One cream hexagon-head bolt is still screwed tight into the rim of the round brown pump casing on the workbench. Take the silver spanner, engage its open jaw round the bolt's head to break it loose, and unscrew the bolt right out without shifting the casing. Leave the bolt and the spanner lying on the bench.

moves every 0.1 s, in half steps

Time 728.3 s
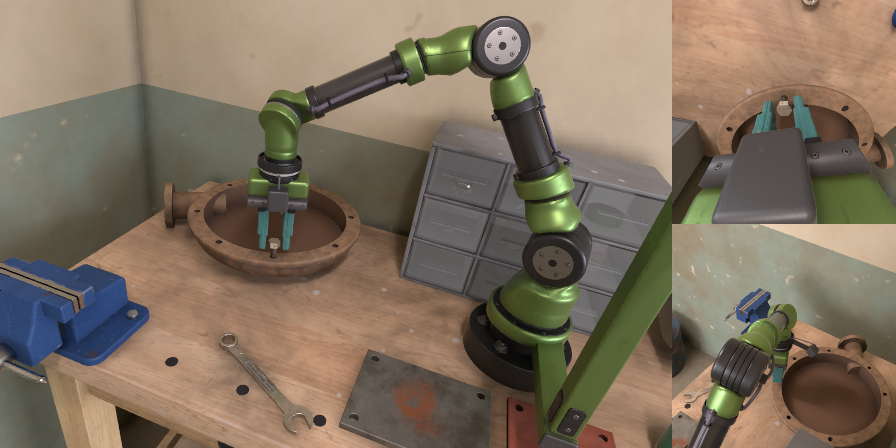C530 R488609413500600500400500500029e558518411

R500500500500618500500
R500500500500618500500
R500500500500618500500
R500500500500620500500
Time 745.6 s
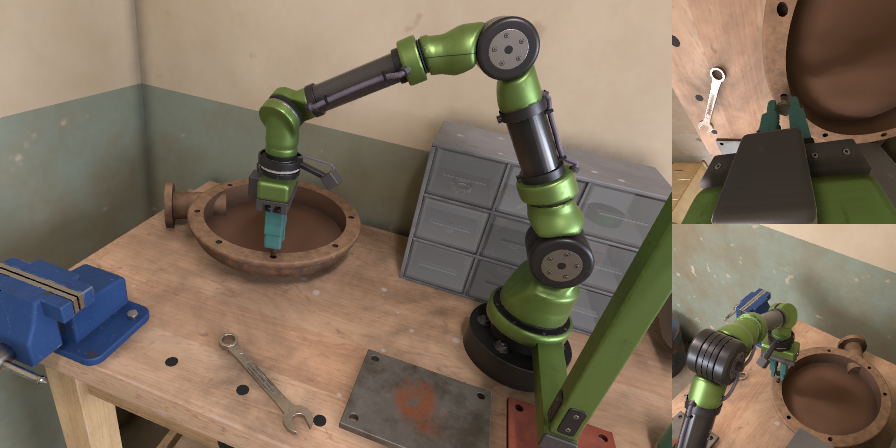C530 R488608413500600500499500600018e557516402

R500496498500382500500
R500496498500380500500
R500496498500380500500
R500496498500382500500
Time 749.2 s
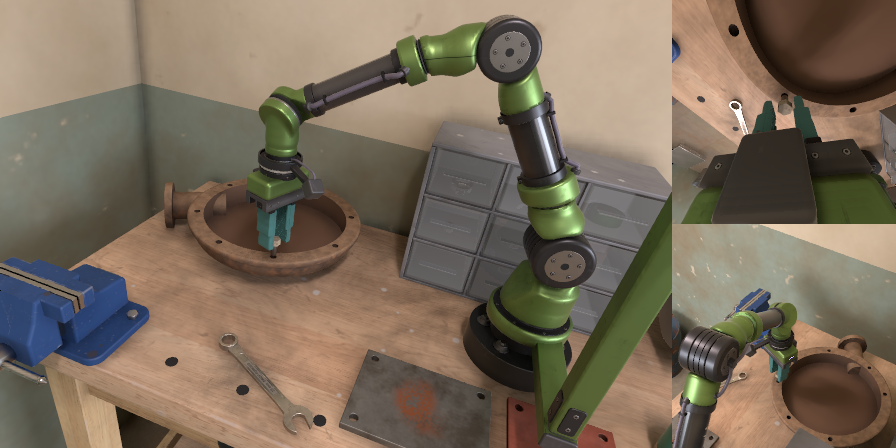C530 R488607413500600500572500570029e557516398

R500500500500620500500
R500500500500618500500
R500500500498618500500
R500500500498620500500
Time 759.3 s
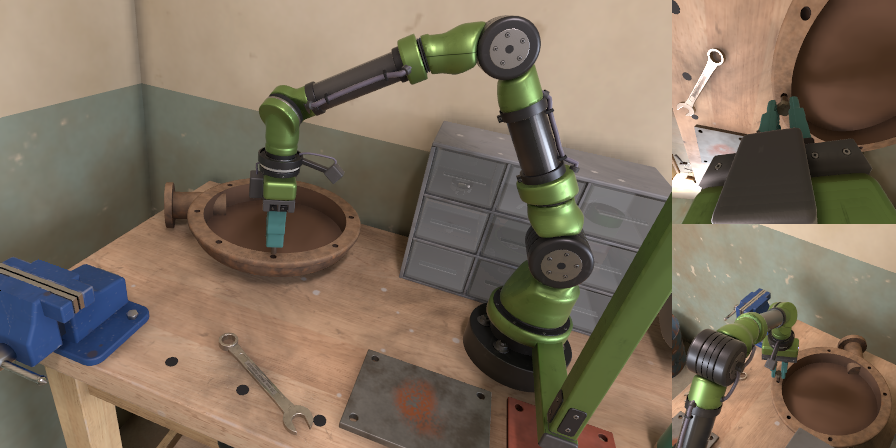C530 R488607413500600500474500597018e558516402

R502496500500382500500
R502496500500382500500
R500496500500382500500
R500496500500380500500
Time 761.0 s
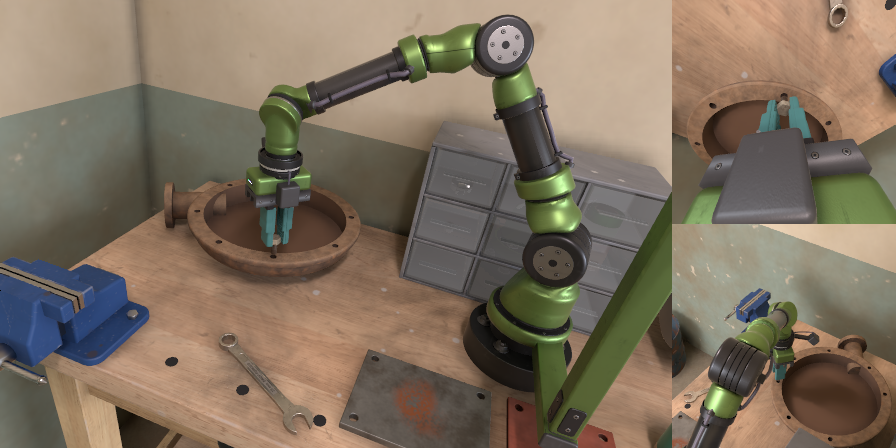C530 R488607413500600500413500450018e559518411

hold
hold
hold
R500498500500530500500
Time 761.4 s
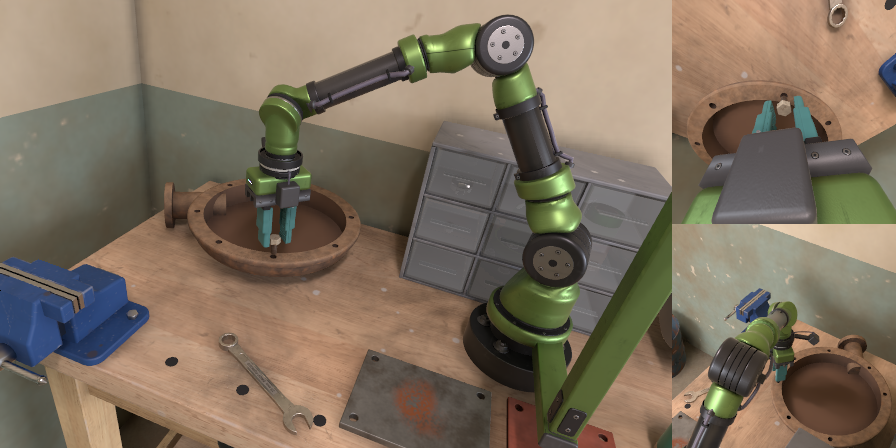C530 R488607413500600500412500453029e559518410

R500496500500572500500
R500498498500600500500
R500500500500614500500
R500500500500618500500
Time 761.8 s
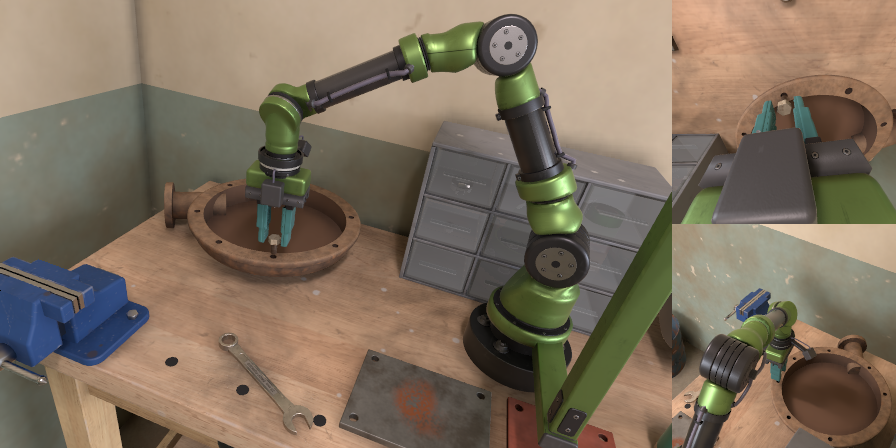C530 R488606413500600500404500527029e559517407

R500500500500618500500
R500500500500618500500
R500500500500620500500
R500502500500620500500
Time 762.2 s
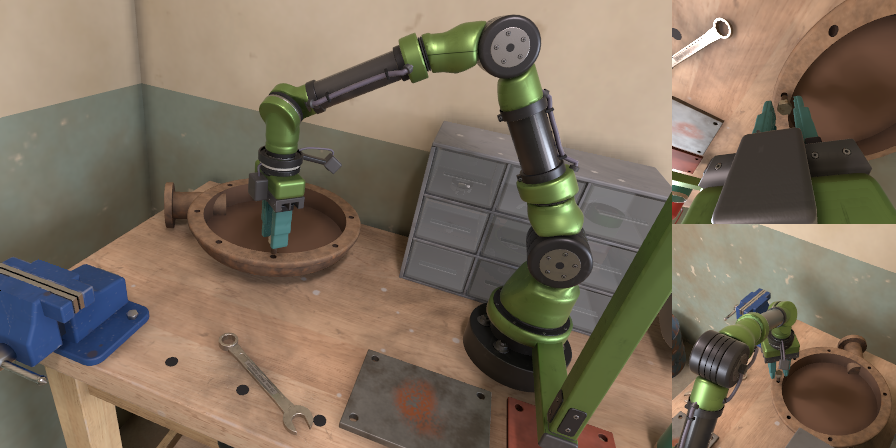C530 R488606413500600500461500592029e558516403

R500502500500618500500
R500500500500618500500
R500500500500620500500
R500500500498620500500
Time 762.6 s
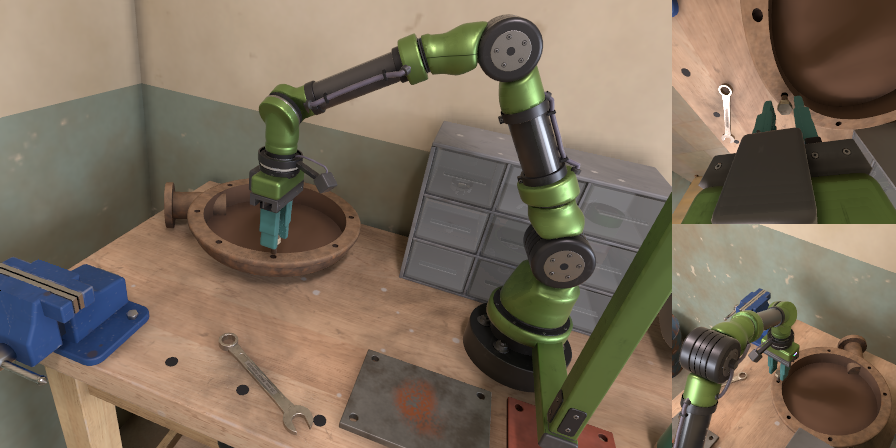C530 R488606413500600500547500588029e557516399

R500500500498618500500
R500502500500618500500
R500502500500618498500
R502500500500618500500
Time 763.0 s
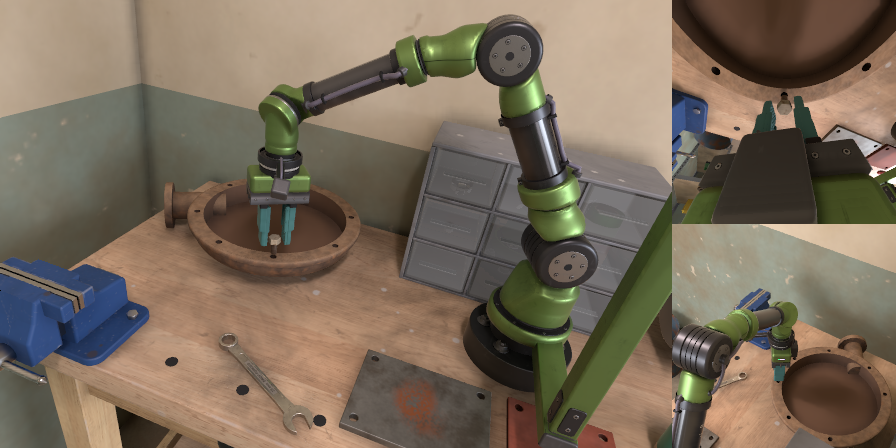C530 R488607413500600500598500519029e556516395

R500500500500620500500
R500500500500620500500
R500500500500618500500
R500500500500618500500
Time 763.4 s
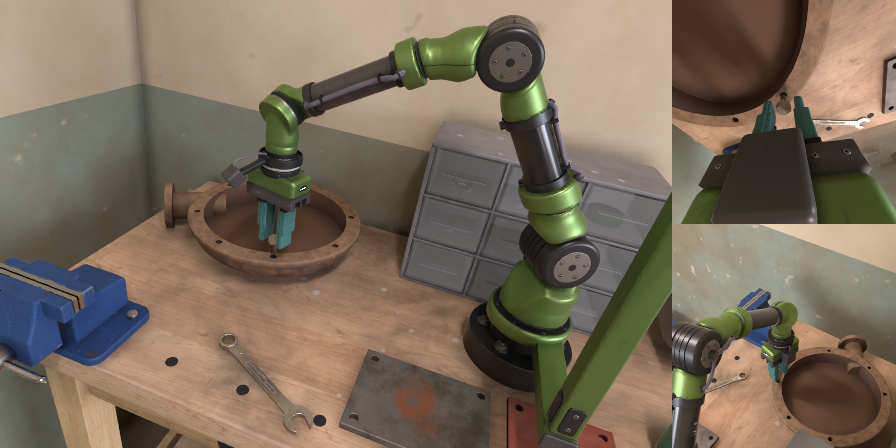C530 R488607413500600500576500435029e555517390

R500502500500618500500
R500502500500614500500
R500500500500606500471
R500500500500572500500
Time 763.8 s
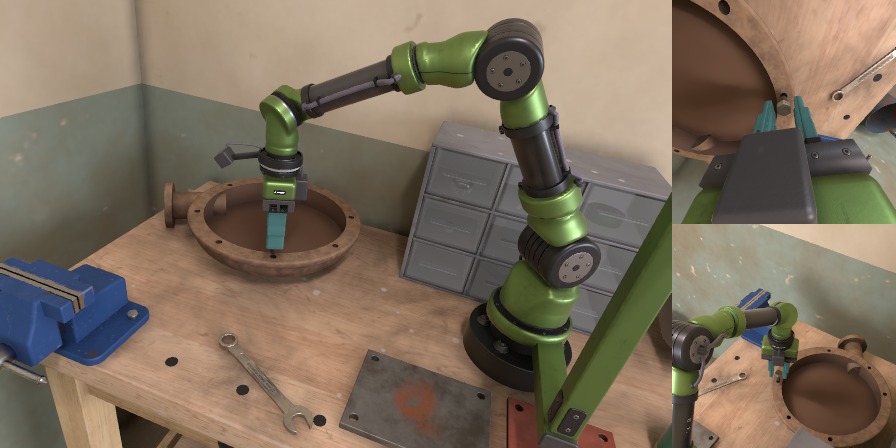C530 R488607413500600500506500400029e554518385

R500500500500530500500
hold
hold
hold
hold
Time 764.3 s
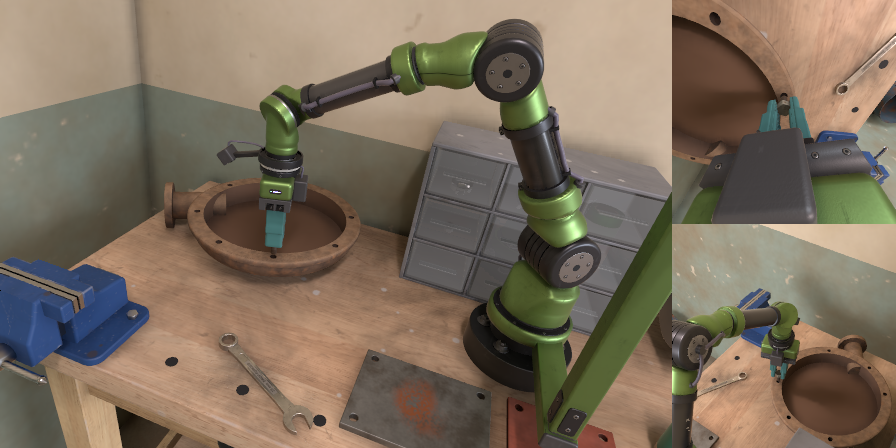C530 R488607413500600500499500400018e554518385

R500500498500470500500
R500500498500428500500
R500500498500398500500
R500500498500386500500
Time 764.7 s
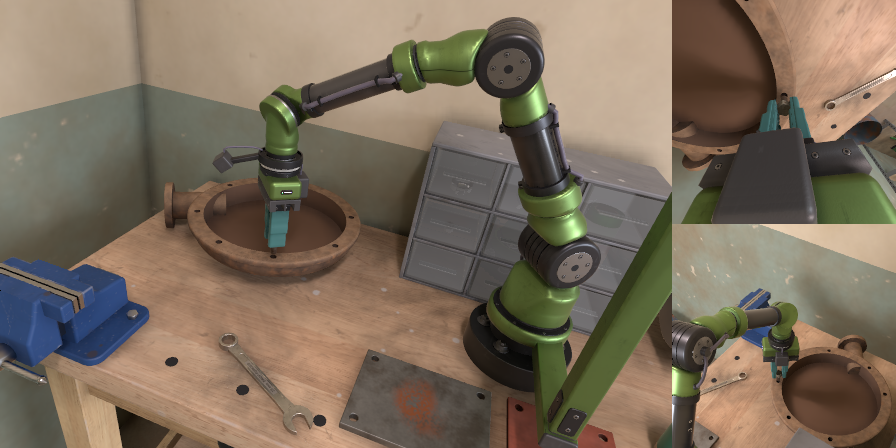C530 R488607413500600500544500410018e554517387

R500498498500382500500
R500498498500380500500
R500498498500380500500
R500498498500380500500
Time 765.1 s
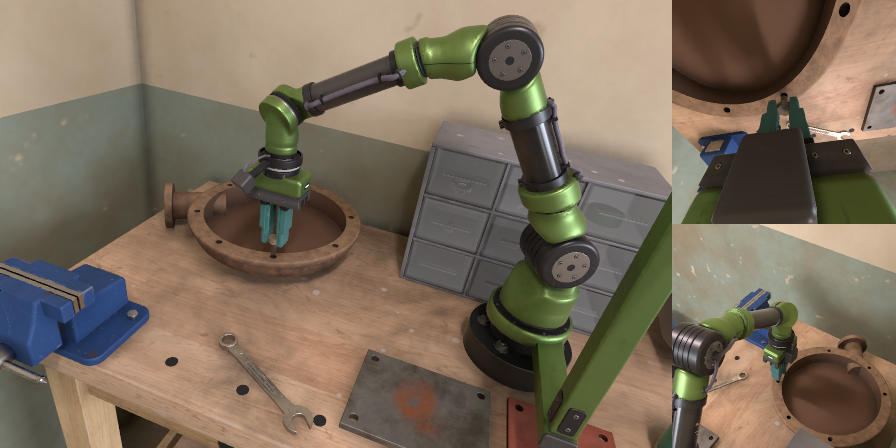C530 R488607413500600500597500477018e555517392

R500498498500380500500
R500498498500380500500
R500498498500380500500
R500498498500380500500
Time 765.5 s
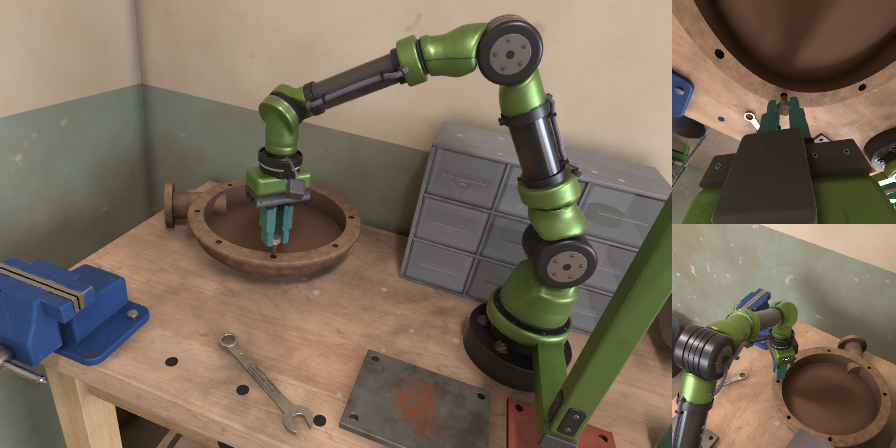C530 R488607413500600500579500561018e556516396

R500498498500380500500
R500496498500380500500
R500496498500380500500
R500496498500380500500
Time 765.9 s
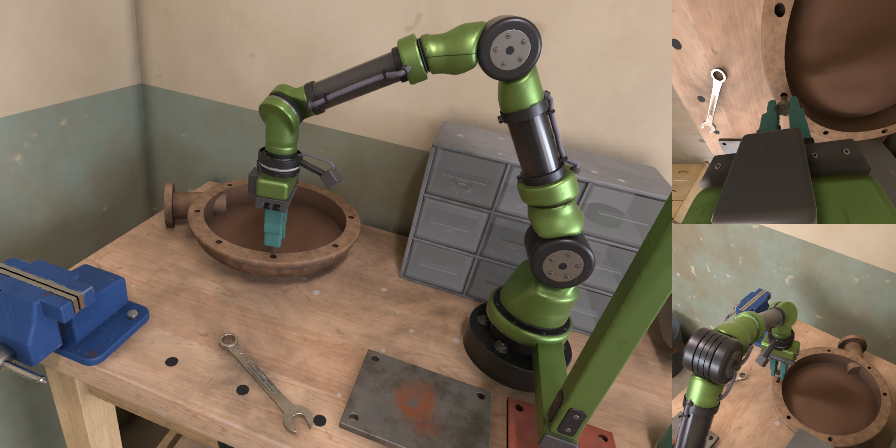C530 R488607413500600500501500600018e557516400

R500496498500382500500
R500496498500382500500
R500496498500380500500
R500496498500380500500
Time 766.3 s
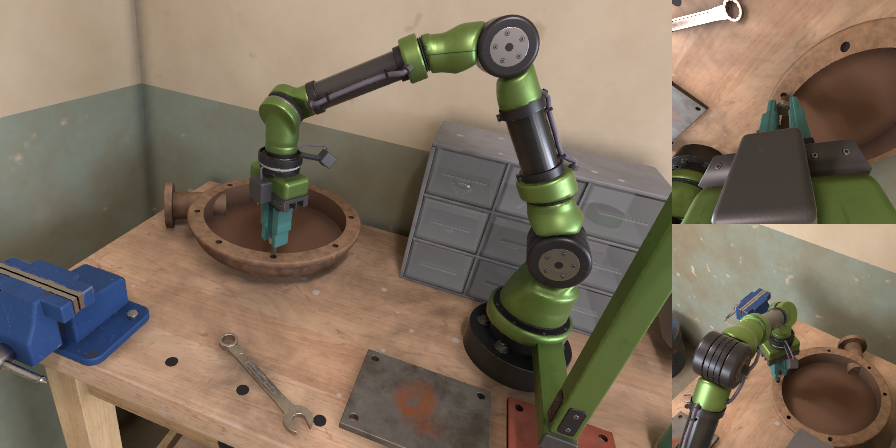C530 R488607413500600500423500564018e558517404

R500496498500380500500
R500496498500380500500
R500494498500386500500
R500494498500394500500
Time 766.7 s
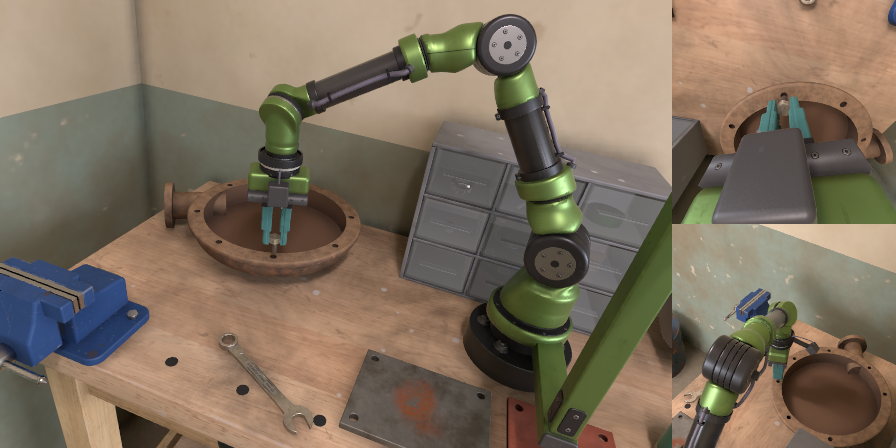C530 R488606413500600500402500481018e559517409

R500494498500426500500
R500494498500468500500
hold
hold
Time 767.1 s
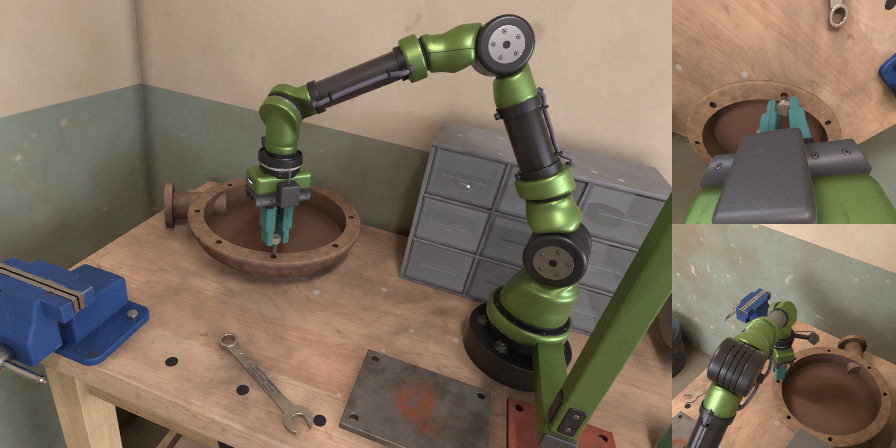C530 R488606413500600500413500450018e559517410

R500500500
hold
hold
hold
R500500500500500500511
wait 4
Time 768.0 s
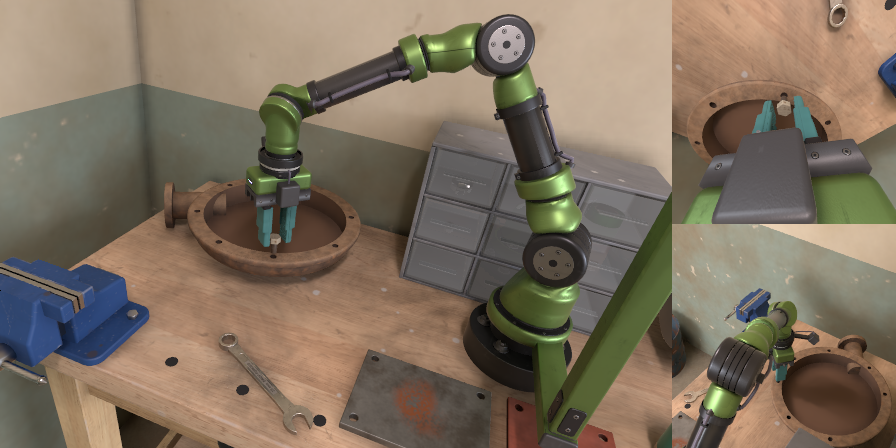C530 R488606413500600500413500450029e559517410

hold
R500500500500508500500
R500498500500544500500
R500496500500582500500
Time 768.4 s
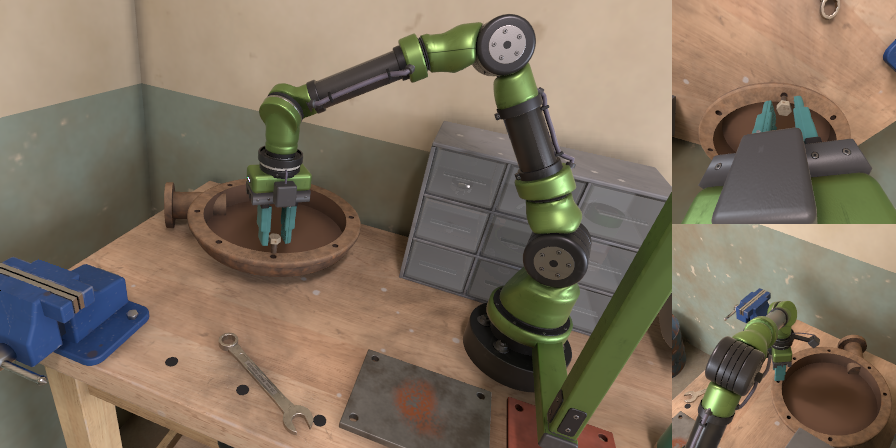C530 R488606413500600500404500471029e559517409

R500496500500604500500
R500500500500614500500
R500500500500618500500
R500500500500620500500
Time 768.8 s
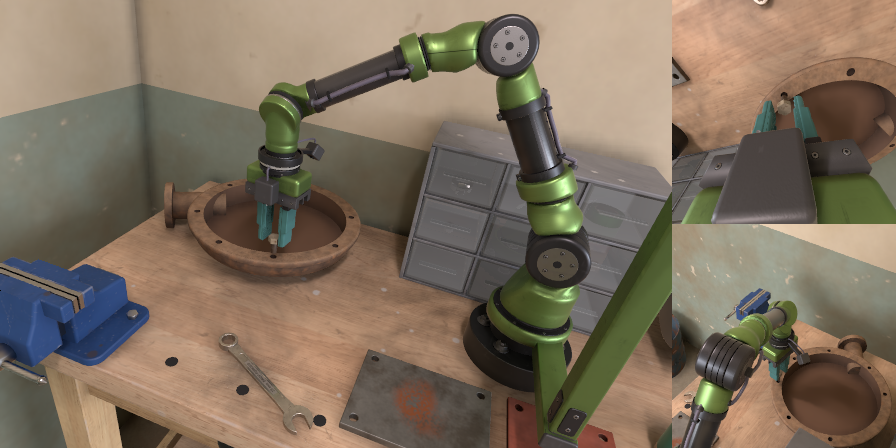C530 R488606413500600500415500553029e558517405

R500500500500620500500
R500500500500618500500
R500500500500618500500
R500502500500620500500
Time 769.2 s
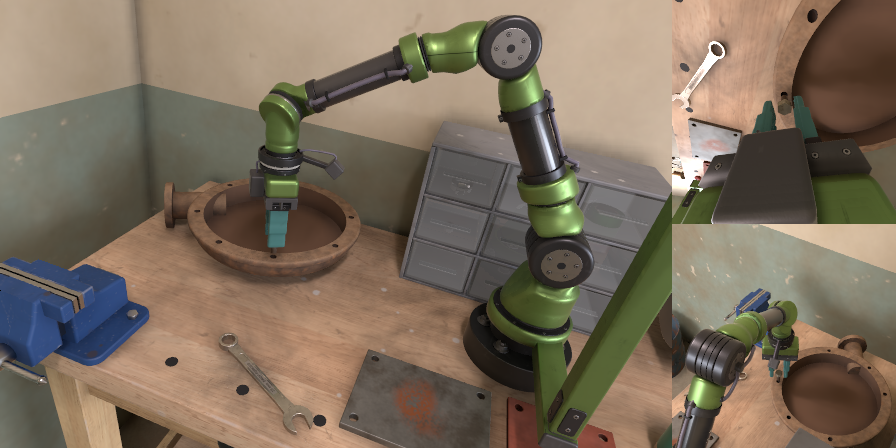C530 R488606413500600500488500599029e558516401

R500502500500620500500
R500500500500618500500
R500500500500618500500
R500500500500618500500
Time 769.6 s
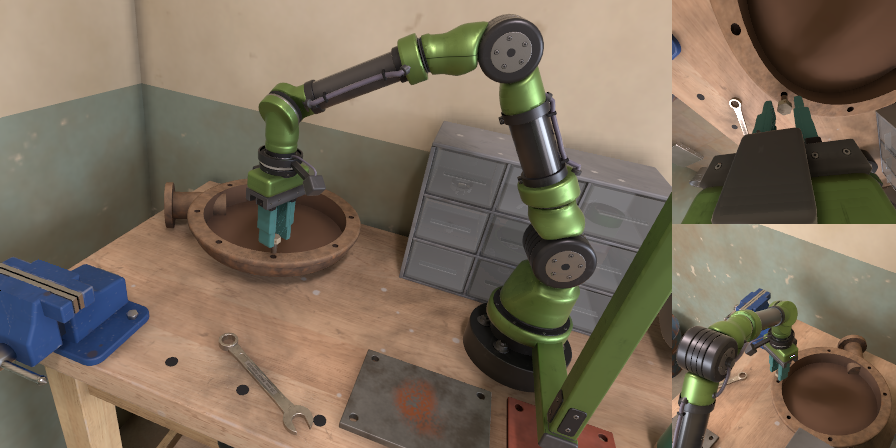C530 R488606413500600500570500571029e557516397

R500502500500618500500
R500502500500620500500
R500500500500620500500
R500500500500618500500
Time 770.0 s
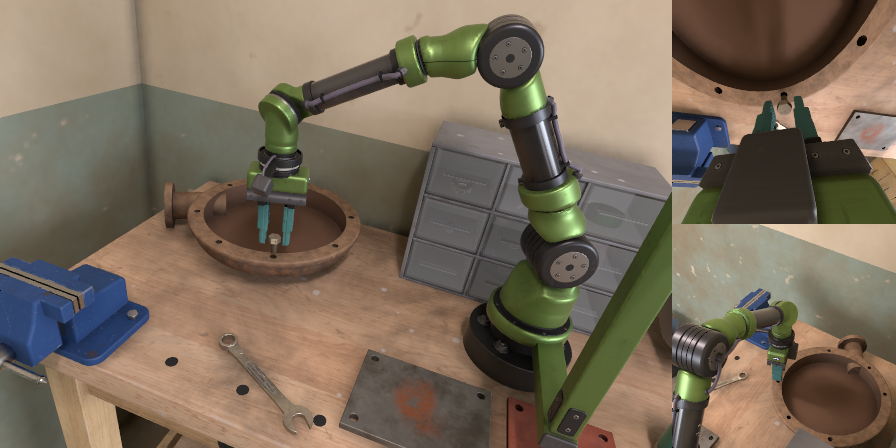C530 R488606413500600500599500490029e556516393

R500500500500618500500
R500500500500618500500
R500500498500618500500
R500502500500618500500
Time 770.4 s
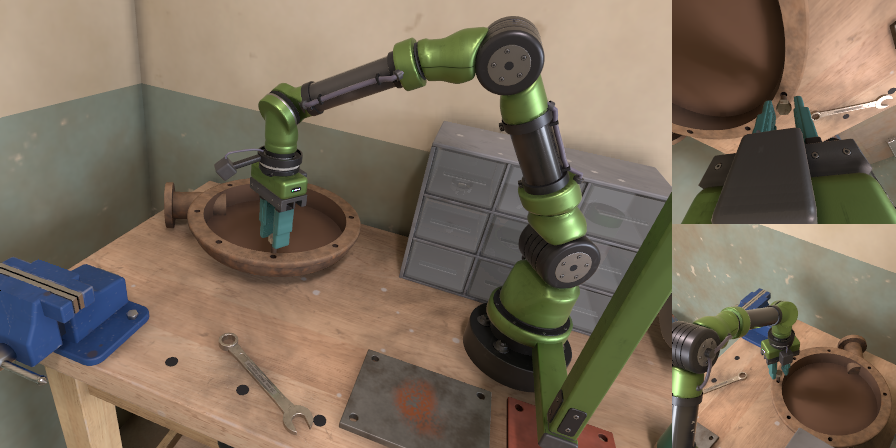C530 R488606412500600500555500416029e555517389

R500502500500612500500
R502500500500598500471
R500500500500560500500
R500500500
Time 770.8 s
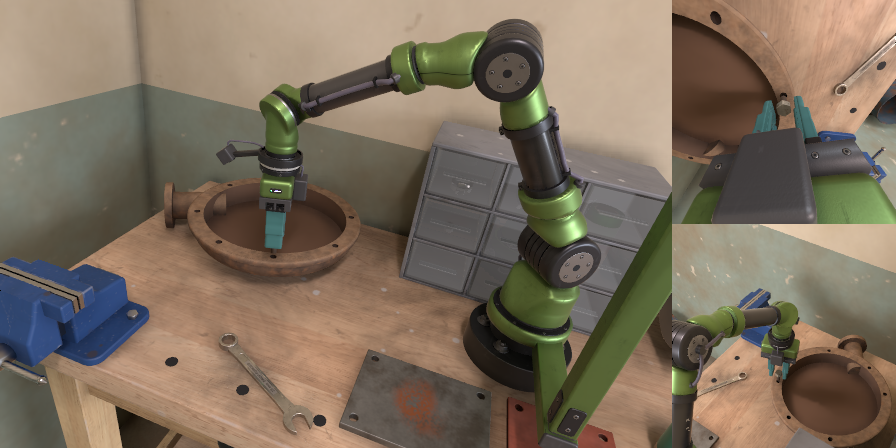C530 R488606413500600499500499400029e554518385

hold
R500500500502500500500
hold
R500500500500500500500
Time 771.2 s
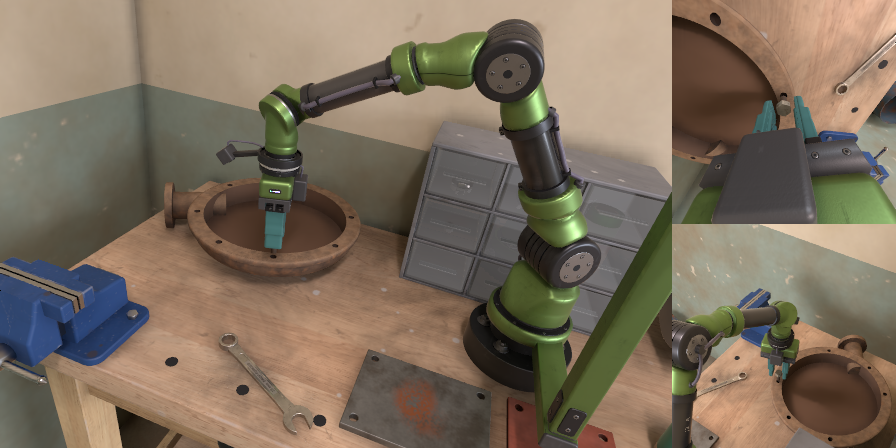C530 R488606413500600500499500400029e553518384

hold
hold
hold
R500500498500492500500
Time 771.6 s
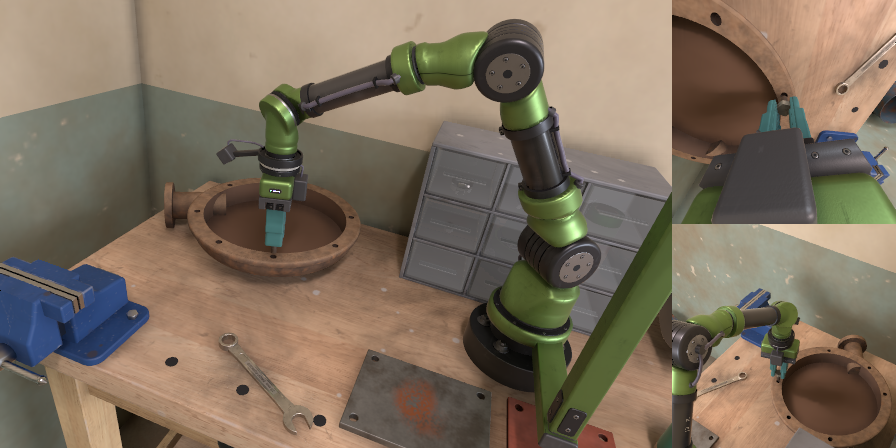C530 R488606413500600500500500400018e554518385

R500500498500458500500
R500500498500418500500
R500500498498394500500
R500498498498384500500
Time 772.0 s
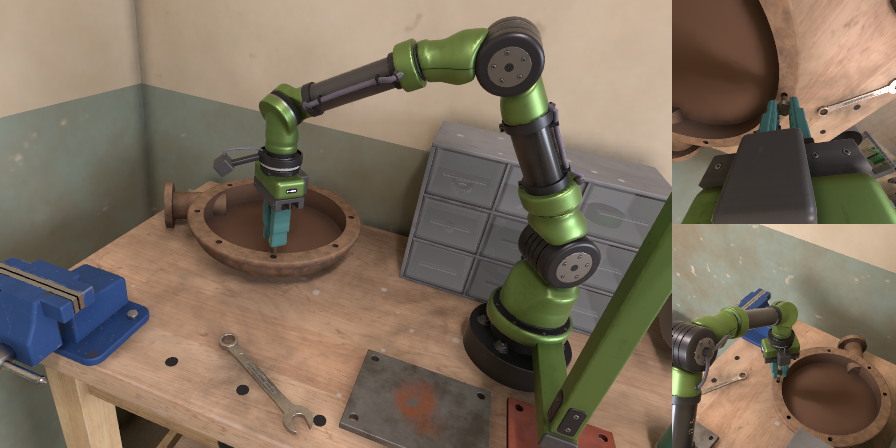C530 R488606413500600500558500419018e554517388

R500498498500382500500
R500498498500382500500
R500498498498380500500
R500498498500380500500
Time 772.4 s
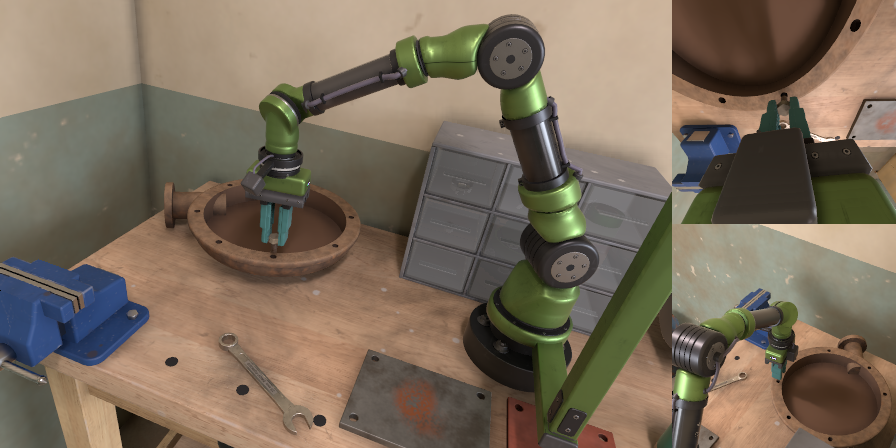C530 R488606413500600500600500495018e556516392

R500498498500380500500
R500498498498382500500
R500498498500382500500
R500498498500382500500
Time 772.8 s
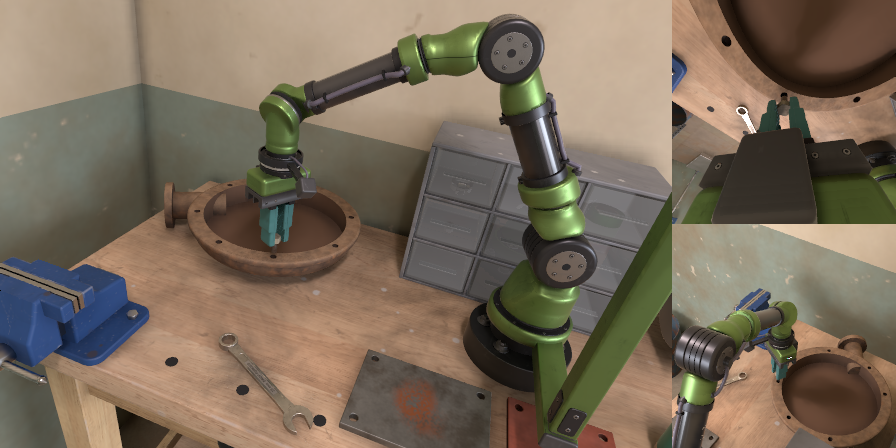C530 R488606413500600500567500575018e557516397

R500498498500380498500
R500496498500380498500
R500496498500382500500
R500496498500382500500
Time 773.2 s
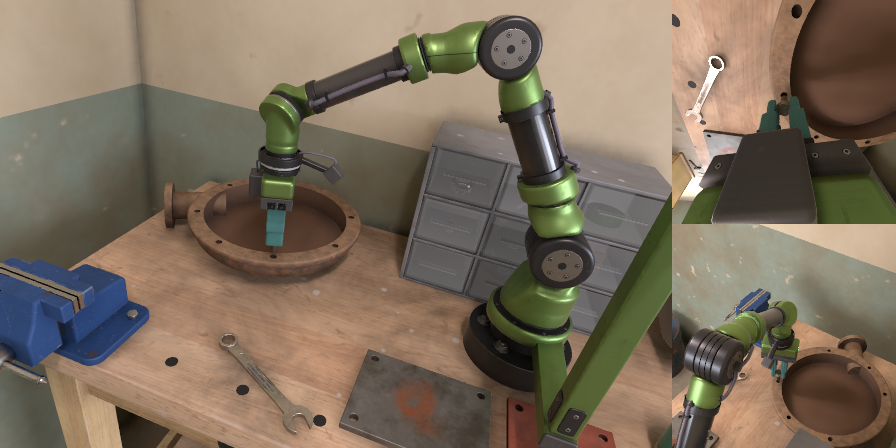C530 R488606413500600500484500599018e558516401

R500496498500382500500
R500496498500380500500
R500496498500380500500
R500496498500382500500
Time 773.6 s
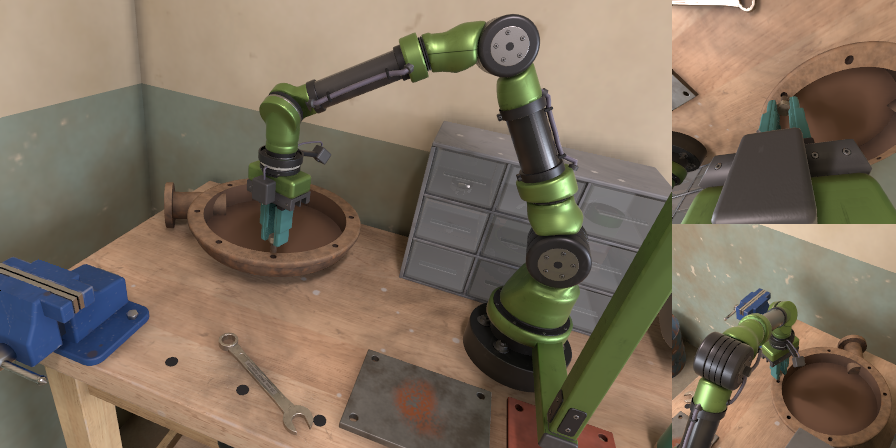C530 R488606413500600500413500549018e558516405

R500496498500382500500
R500496498500382500500
R500494498500388500500
R500494498500402500500
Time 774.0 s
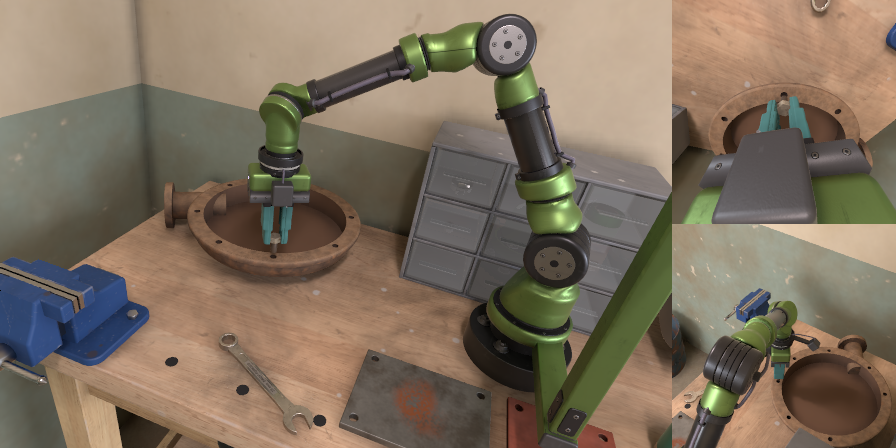C530 R488606413500600500406500467018e559517409

R500494498500440500500
R500494498500478500500
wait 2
R500500500500500500500
hold
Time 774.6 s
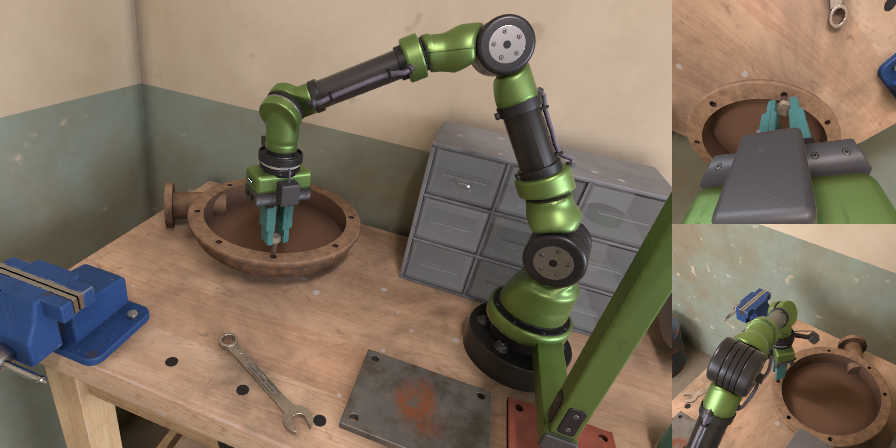C530 R488606413500600500414500449018e559517410

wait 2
R500500500500502500511
hold
R500500500500500500500
hold
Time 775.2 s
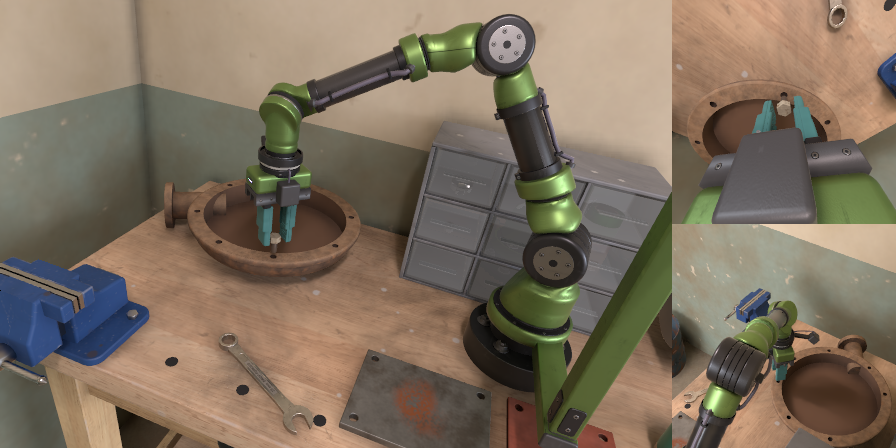C530 R488606413500600500414500450029e559517410

R500500500500504500500
R500498500500536500500
R500496500500576500500
R500498500500602500500
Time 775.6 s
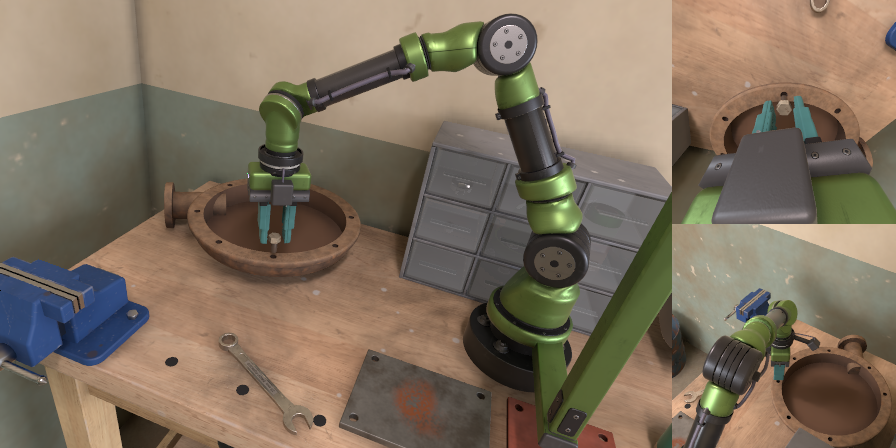C530 R488606413500600500401500486029e559517408

R500500500500614500500
R500500500500618500500
R500500500500618500500
R500500500500620500500
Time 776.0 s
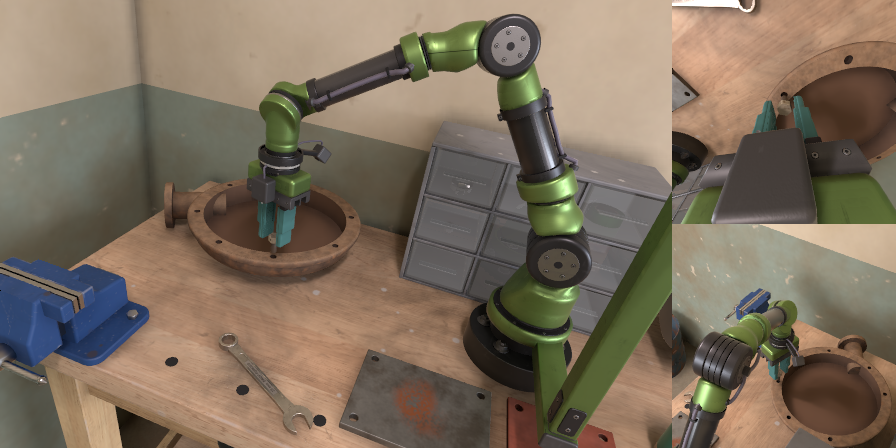C530 R488606413500600500426500567029e558516404

R500500500500620500500
R500500500500618500500
R500500500500618500500
R500500500500618500500
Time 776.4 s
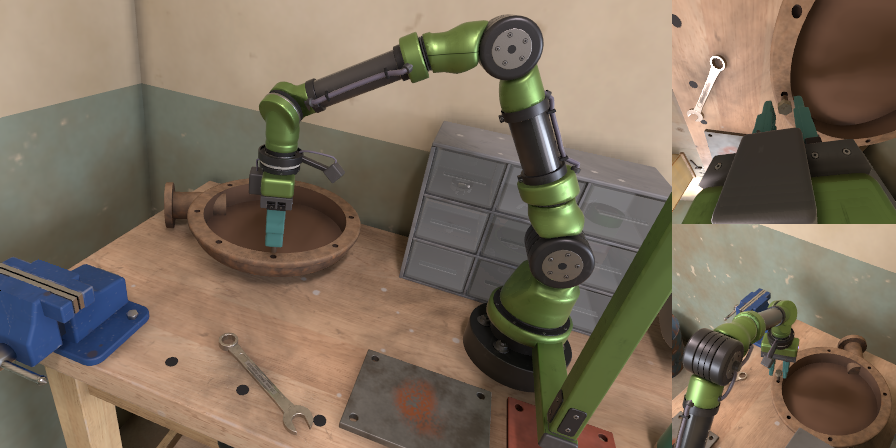C530 R488606413500600500506500600029e558516400

R500500500500618500500
R500502500498620500500
R500502500498620500500
R500502500500618500500
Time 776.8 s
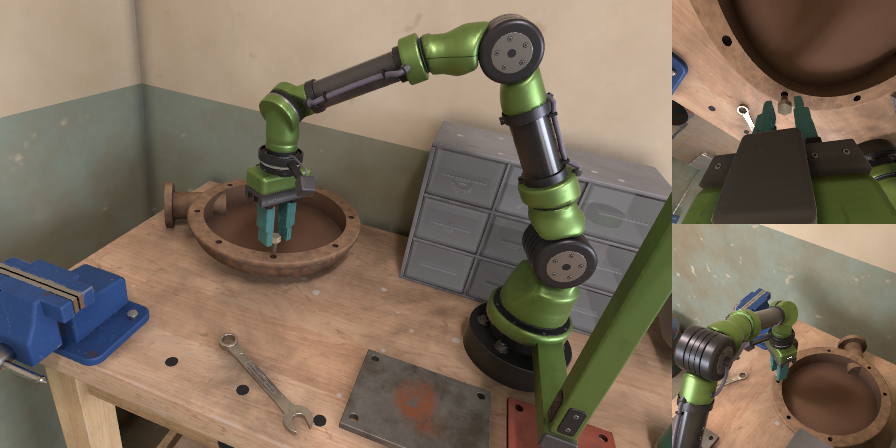C530 R488606413500600500582500557029e557516397

R500500500500618500500
R500500500500618500500
R502500500500620498500
R500500500500620500500
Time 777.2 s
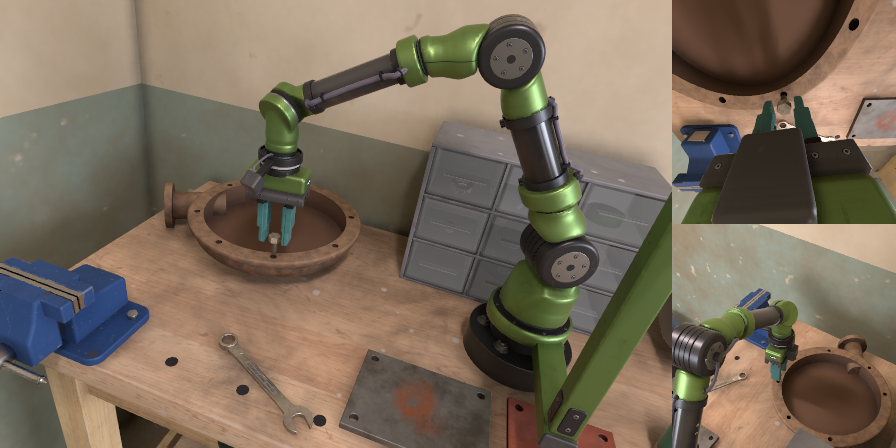C530 R488606413500600500596500472029e556516392

R500500500500618500500
R500502500500618500500
R500502500500618500500
R500500500500614500500
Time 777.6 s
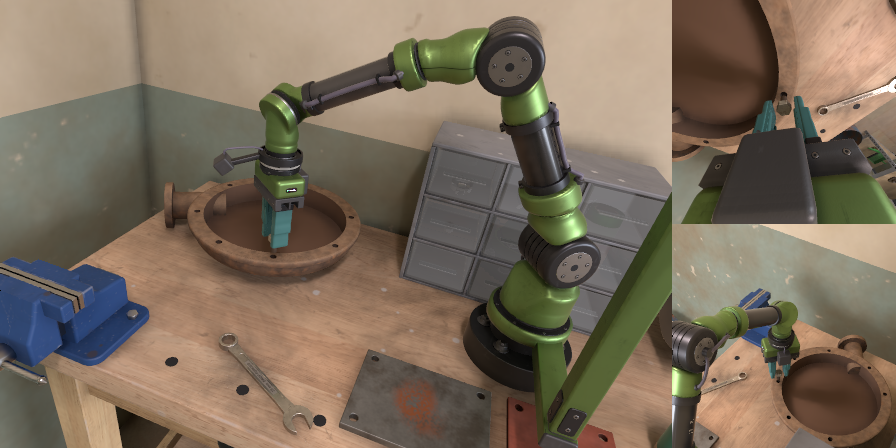C530 R488606413500600500539500408029e555517388

R500500500500604500471
R500500500500568500500
R500500500500526500500
hold
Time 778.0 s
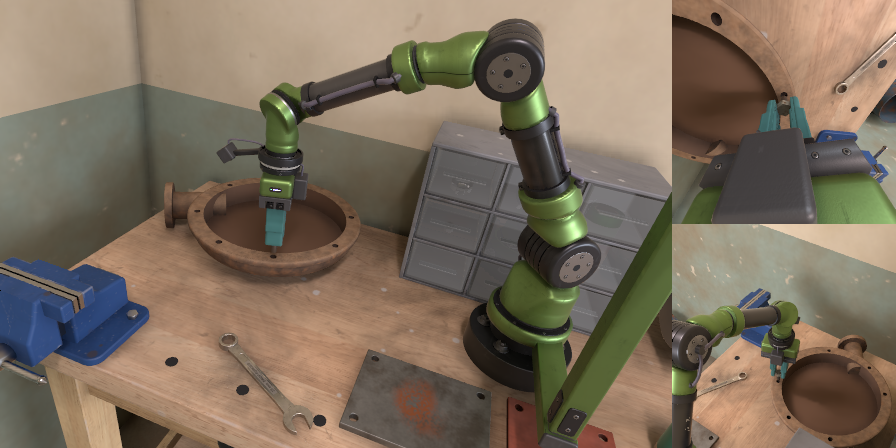C530 R488606413500600500499500400018e554518385

hold
hold
R500500498500496500500
R500500498500466500500
R500500498500426500500
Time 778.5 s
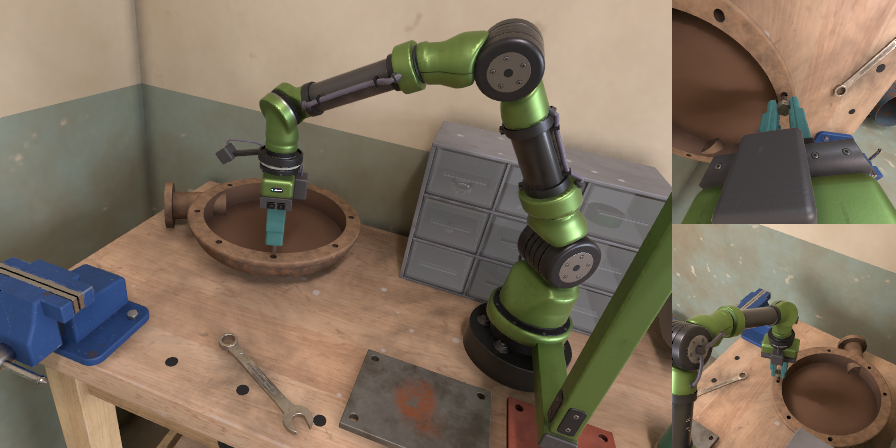C530 R488606413500600500509500400018e554518385

R500500498500398500500
R500500498500384500500
R500500498500380500500
R500498498500380500500
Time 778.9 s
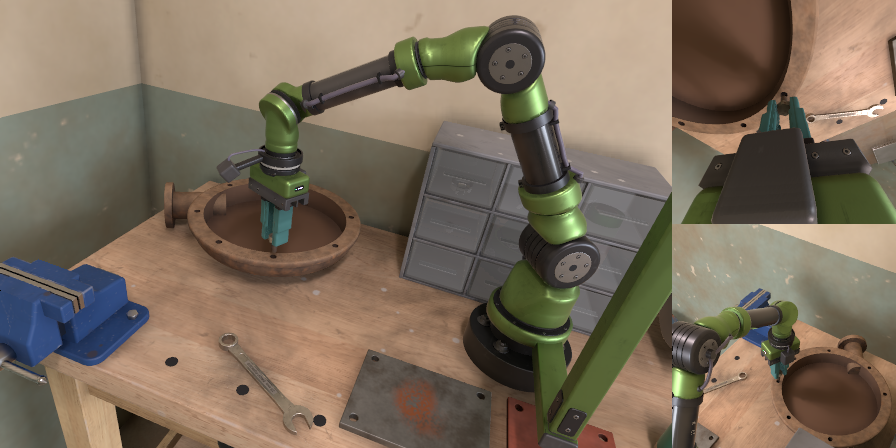C530 R488606413500600500579500439018e555517390

R500498498500382500500
R500498498500382500500
R500498498500380500500
R500498498500380500500
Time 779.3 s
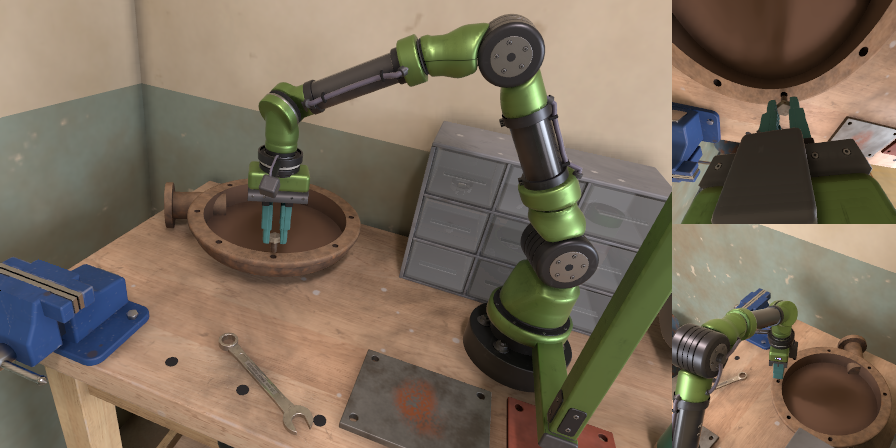C530 R488606413500600500597500524018e556516394

R500498498500380500500
R500498498498380500500
R500498498498382500500
R500498498500382500500
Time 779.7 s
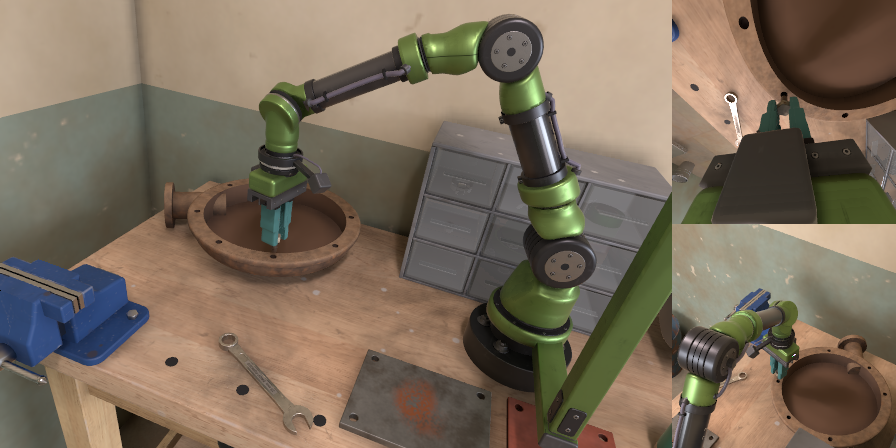C530 R488606413500600500542500591018e557516398

R500496498500380500500
R500496498500380500500
R500496498500382500500
R500496498500382500500
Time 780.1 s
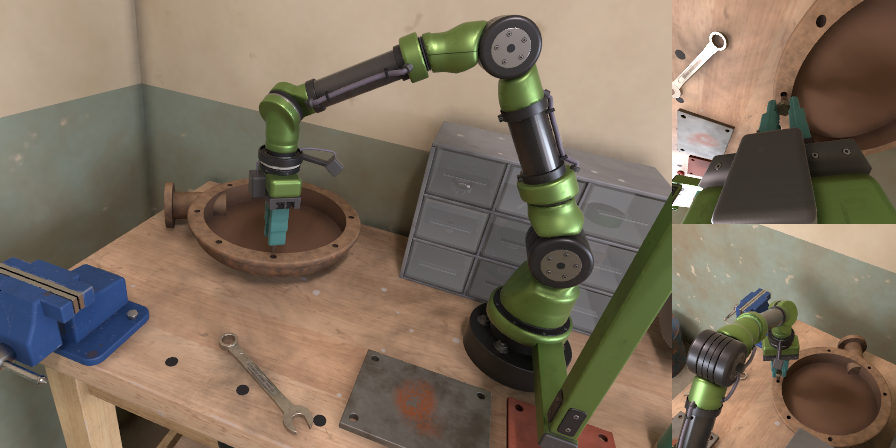C530 R488606413500600500456500590018e558516402

R500496498500382500500
R500496498500380500500
R500496498500380500500
R500496498500382500500
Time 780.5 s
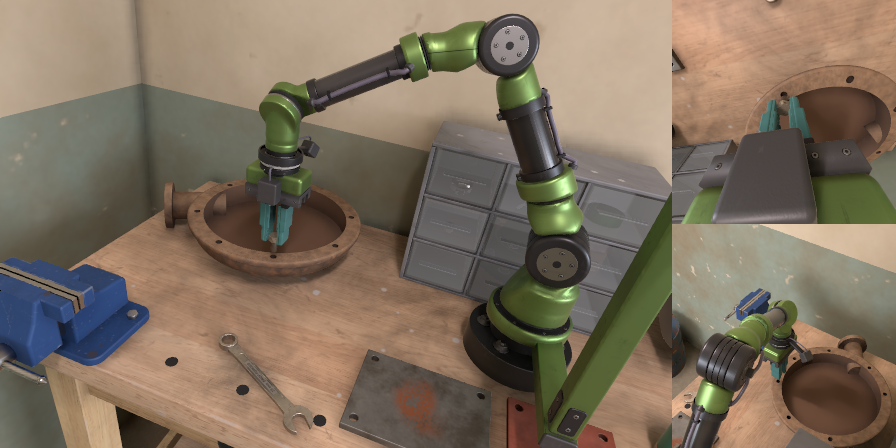C530 R488606413500600500402500522018e559517406

R500496498500388500500
R500496498500396500500
R500496498500430500500
hold
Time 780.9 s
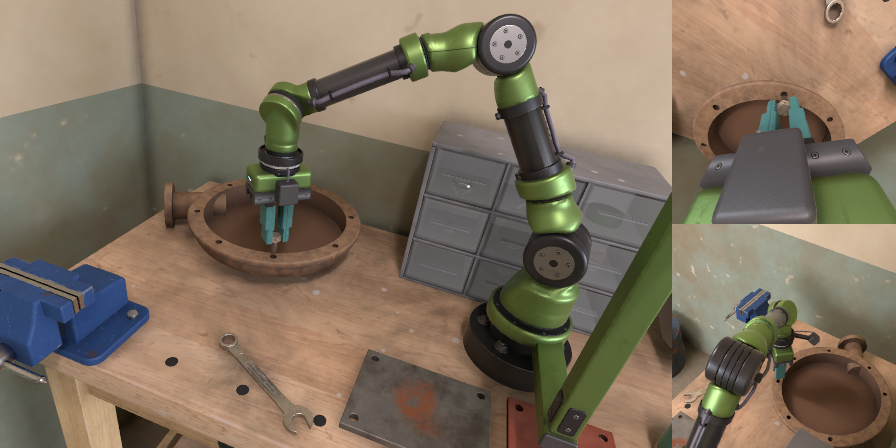C530 R488606413500600500412500452018e559517410

R500496498500496500500
hold
R500500500500500500500
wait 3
R500500500500502500511
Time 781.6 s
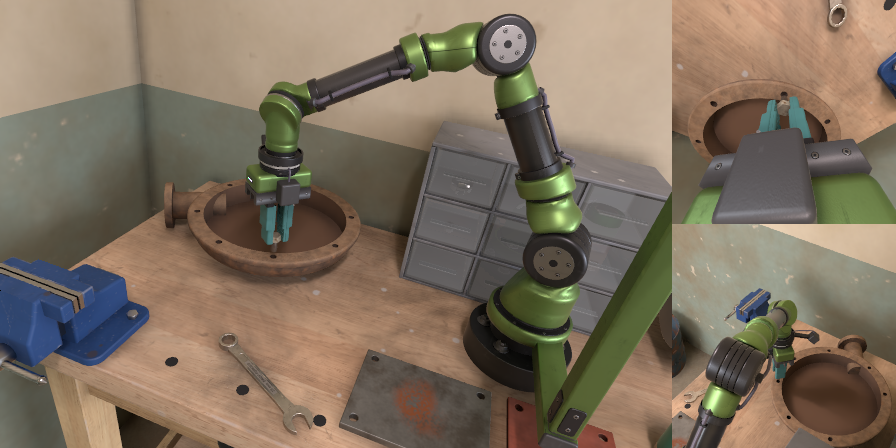C530 R488606413500600500413500450018e559517410

hold
R500500500500500500500
hold
hold
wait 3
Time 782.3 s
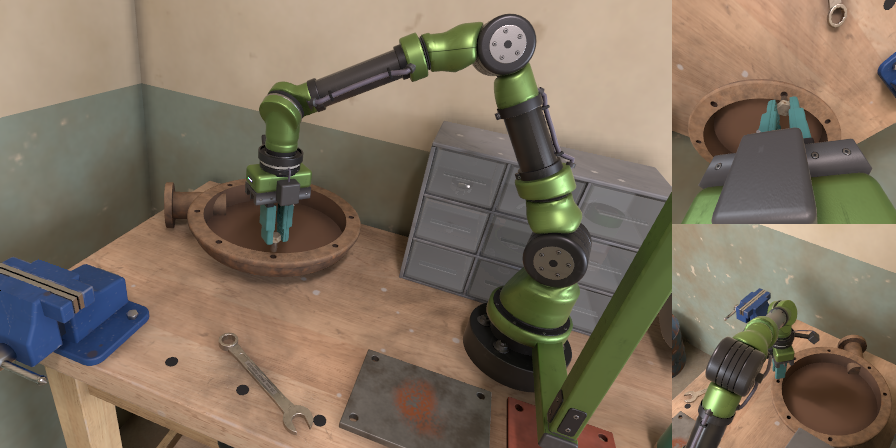C530 R488606413500600500413500450022e559517410

hold
hold
hold
R500498500500528500500
R500496500500568500500
